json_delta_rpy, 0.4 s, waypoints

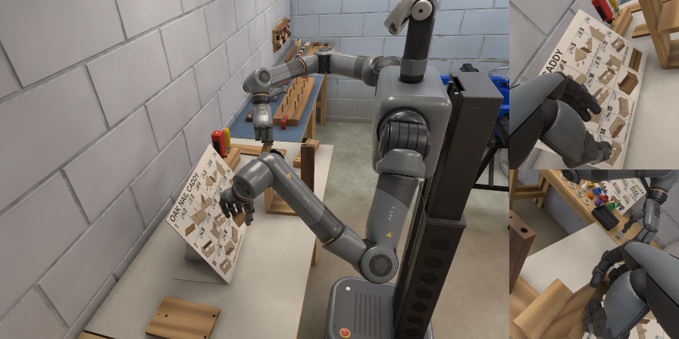R 478 -10 288, 1 0 -100, -24 97 0, 6, tips 17 30 106, 25 62 109, 6 44 74, -13 40 66. L 474 320 237, 1 0 -100, -76 65 0, 41, tips 17 -18 123, 26 -75 125, 6 -75 125, -15 -75 121. Base. Camera 189 993 892, 27 -78 -57, -96 -27 -8

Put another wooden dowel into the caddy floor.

{"right": {"position": {"x": 0.7, "y": -0.9, "z": -20.5}, "rotation": {"roll": 0.2, "pitch": 0.5, "yaw": 0.0}, "thumb": {"thumb_x": 0.9, "thumb_y": -0.5, "thumb_z": 2.4}, "index": {"index_x": 0.3, "index_y": 0.0, "index_z": 0.0}, "middle": {"middle_x": 0.0, "middle_y": 0.7, "middle_z": -0.6}, "ring": {"ring_x": -0.2, "ring_y": 0.2, "ring_z": -0.7}}, "left": {"position": {"x": 1.6, "y": -0.2, "z": -0.6}, "rotation": {"roll": 0.0, "pitch": 0.1, "yaw": 0.0}, "grip": 0.43, "thumb": {"thumb_x": 0.0, "thumb_y": 0.5, "thumb_z": 0.1}, "index": {"index_x": -0.1, "index_y": -0.1, "index_z": 0.0}, "middle": {"middle_x": 0.0, "middle_y": -0.1, "middle_z": 0.0}, "ring": {"ring_x": 0.1, "ring_y": 0.2, "ring_z": 0.0}}}
